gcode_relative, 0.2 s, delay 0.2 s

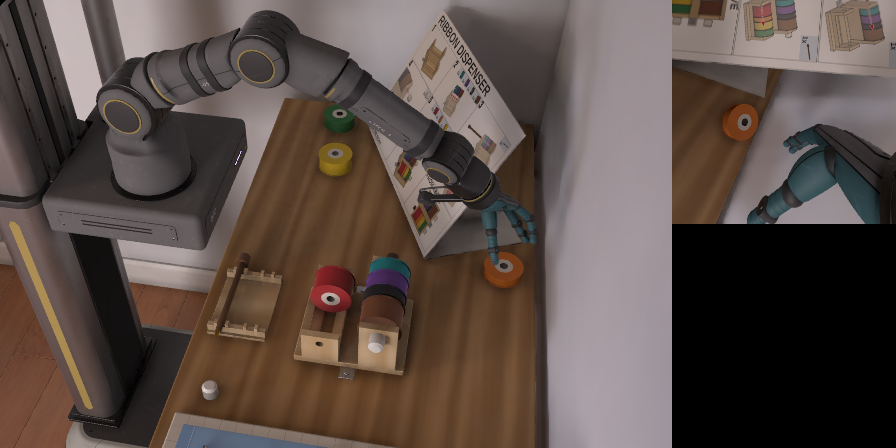R 686 -35 107, 37 -45 -81, 58 80 -18, 81, tips 12 -9 104, 18 88 105, 4 88 105. Base. Camera 561 -947 1024, -13 70 -70, 98 18 0

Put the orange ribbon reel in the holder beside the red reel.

G91 G1 X-1.6 Y18.7 Z-20.8 A1.5 B-3.9 C6.6 S80.6
